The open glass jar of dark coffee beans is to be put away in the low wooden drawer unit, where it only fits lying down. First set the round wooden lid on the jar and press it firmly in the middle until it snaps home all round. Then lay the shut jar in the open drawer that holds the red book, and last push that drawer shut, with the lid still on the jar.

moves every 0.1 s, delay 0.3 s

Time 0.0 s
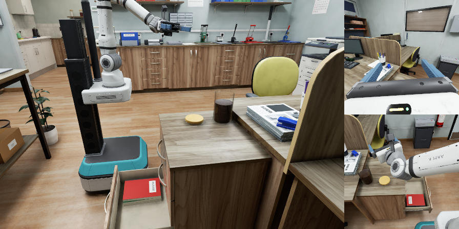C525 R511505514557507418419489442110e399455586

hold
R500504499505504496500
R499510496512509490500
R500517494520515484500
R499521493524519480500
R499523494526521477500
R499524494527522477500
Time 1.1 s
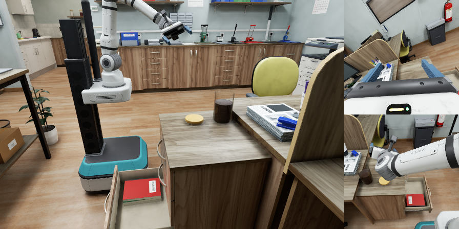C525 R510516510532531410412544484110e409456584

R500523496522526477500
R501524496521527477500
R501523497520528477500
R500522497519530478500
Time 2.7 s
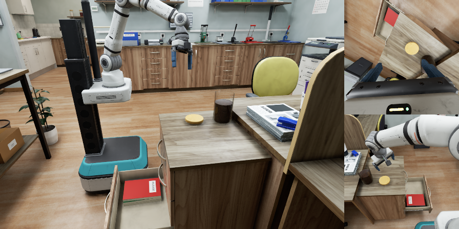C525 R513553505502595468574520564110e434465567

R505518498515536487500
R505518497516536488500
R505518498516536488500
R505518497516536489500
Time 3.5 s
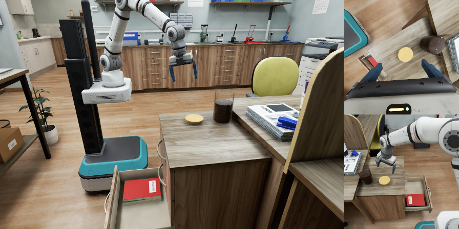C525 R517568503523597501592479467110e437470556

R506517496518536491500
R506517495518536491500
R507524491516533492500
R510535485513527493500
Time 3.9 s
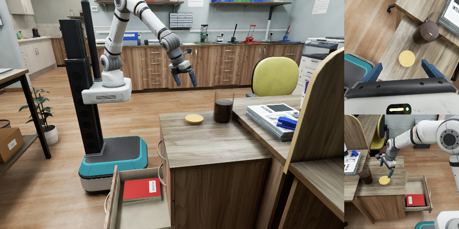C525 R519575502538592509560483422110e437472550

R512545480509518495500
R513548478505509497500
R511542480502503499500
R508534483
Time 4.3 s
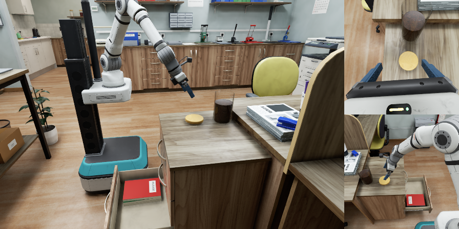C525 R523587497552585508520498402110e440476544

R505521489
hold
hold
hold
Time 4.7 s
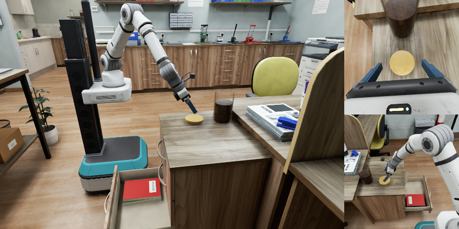C525 R526603490553584509515501401110e448488534

R500500500
hold
hold
R501501501
R507509503
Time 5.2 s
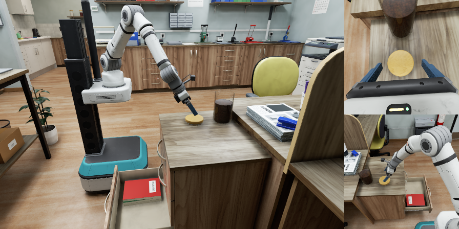C525 R527605489553584508515500401110e449490533

R512519506
R512525505
R507524503
R503519501
R501514501
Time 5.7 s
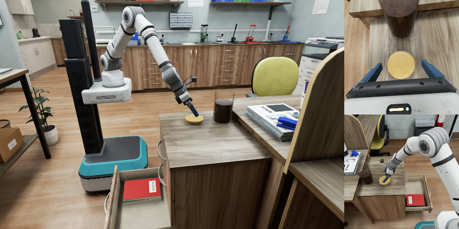C525 R529608490553584508515500401110e451492532

R500511500
R500510500
hold
hold
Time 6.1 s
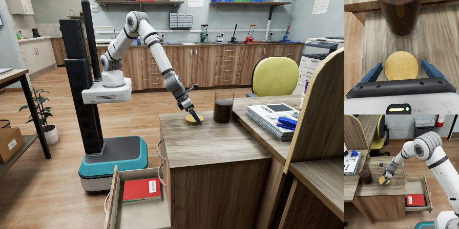C525 R531616491553584509515500401110e455497530

R500499500
R500500500500500500476
hold
hold
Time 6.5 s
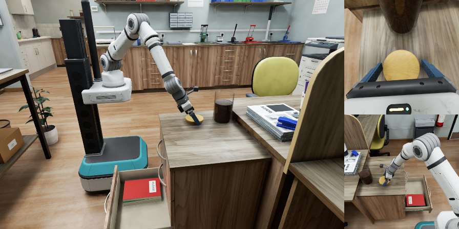C525 R531619491553584509515500401110e456499529

hold
hold
hold
hold
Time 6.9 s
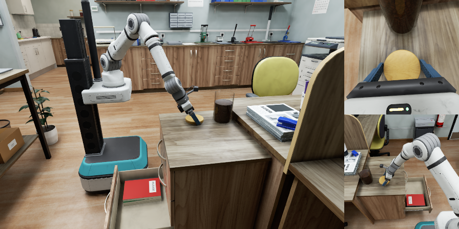C525 R531619491553584509515500401099e456499529

hold
R501485500
R502470501
R504456501
R505452501
R505448500
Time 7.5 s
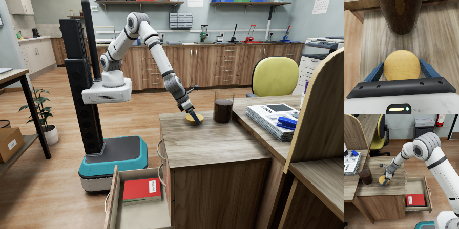C525 R532616491553584508515500401098e455498530

R505446501
R507447501
R512450501
R522457502
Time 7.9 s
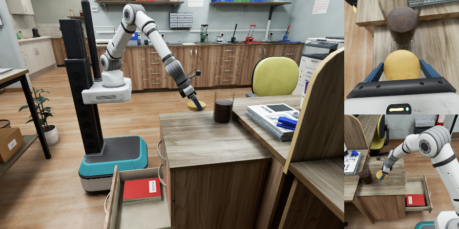C525 R533596491553584508515500401098e450488536

R532467503
R535481504
R529492503
R517497502
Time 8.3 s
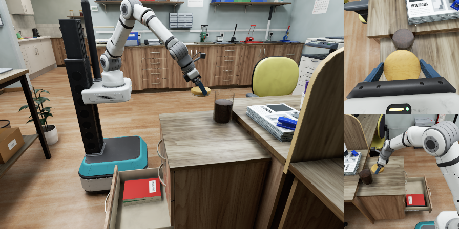C525 R540577492553584508515500401098e447482541

R507499500
R501499500
hold
hold
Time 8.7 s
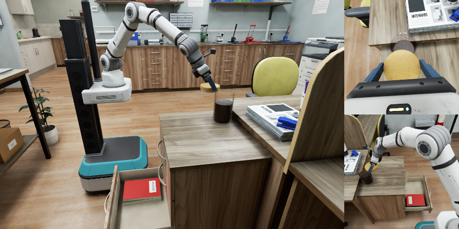C525 R550573493553584509515500401098e452486542

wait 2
R515500500
R530500501
R542502501
R541501501499500500500
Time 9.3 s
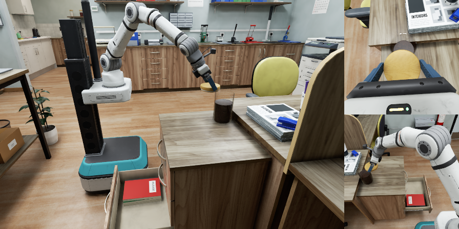C525 R550573493554584509515500401098e452486542

R533504501
R523508501
R512510500
R504509499
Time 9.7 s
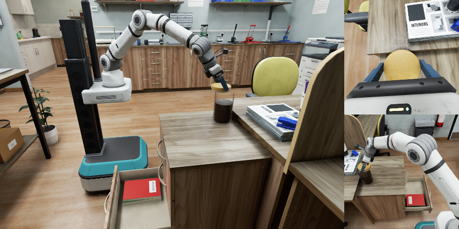C525 R566574494553584508515500401098e461495540

R500508499
R499508500
hold
R499506500
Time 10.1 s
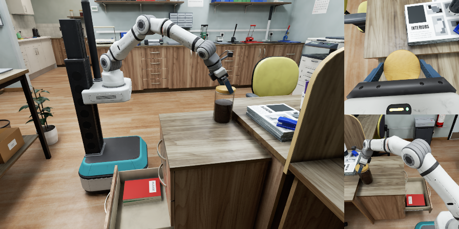C525 R570578494554584508515500401098e465500540

hold
R500505500
hold
R501504500
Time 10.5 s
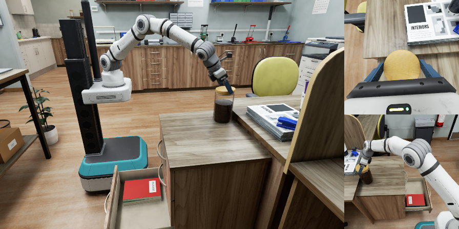C525 R570578494554584507515499401098e465500540

R502503501
R502502501
R501502502
R499502503
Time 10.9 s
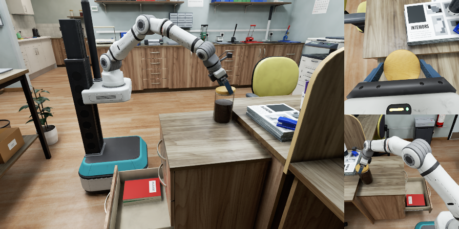C525 R570578494554584507515499401098e465500540

R497502502
R497502501
R497501497
R499500497
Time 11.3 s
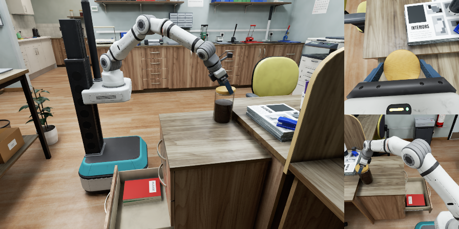C525 R570579494554584508515499401098e465500540

R500500497
R502499498
R503499499
R503499500
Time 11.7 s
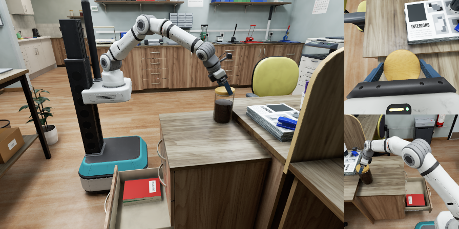C525 R570579493554584508515500401098e465500539

R503500502
R502500502
R500501501
R498502501
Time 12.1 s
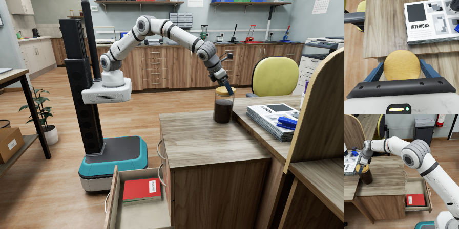C525 R570579493553584508515500401098e466501539

hold
R500501500
hold
hold
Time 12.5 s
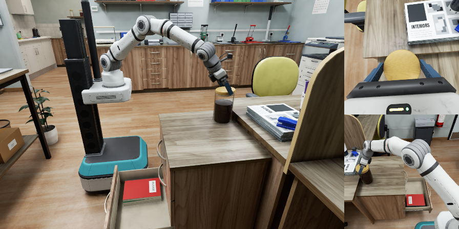C525 R570579494553584508515500401098e466501539

R500501500500500500511
hold
hold
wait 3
R500493500
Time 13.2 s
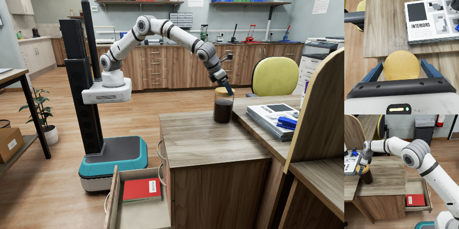C525 R570580494553584508515500401109e466501539

R500483500
R500480500500500500460
R500488500500500500460
R500497500500500500460
R500499500500500500460
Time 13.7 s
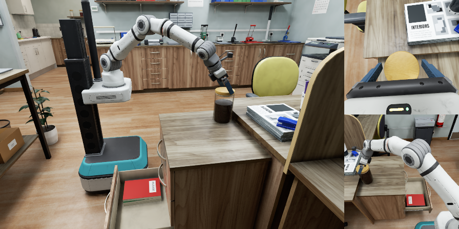C525 R570577494553584508515500401109e465500540

R500499500500500500460
R500500500500500500460
R500500500500500500460
R500500500500500500460
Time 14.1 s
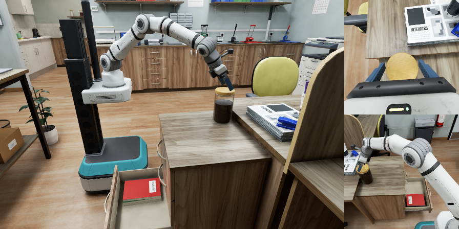C525 R570574494553584508515500401088e465499540

R500499500500500500460
R500500500500500500460
R500500500500500500460
R499500500500500500466
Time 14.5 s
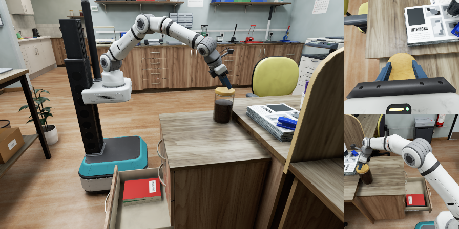C525 R570574494553584508515500401052e465499540

hold
hold
hold
hold
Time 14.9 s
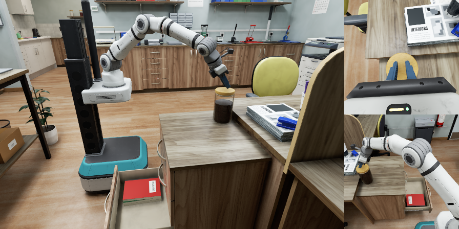C525 R570574494553584508515500401016e465499540

R500502500
R500505500
R500509500
R500510500
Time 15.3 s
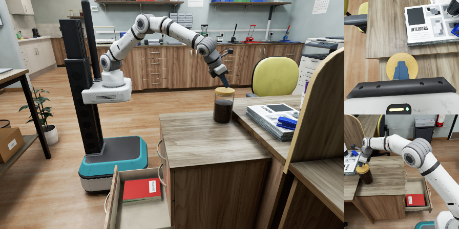C525 R570574494553584508515500401000e465499540

R500508500
hold
hold
R500510500
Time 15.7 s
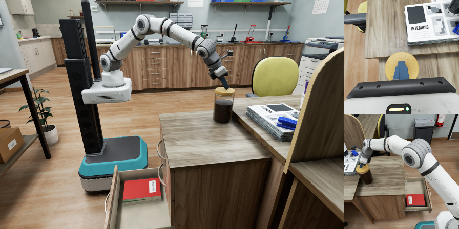C525 R570576494553584508515500401000e465500540

R500514500
R500519500
R500523500
R500524500
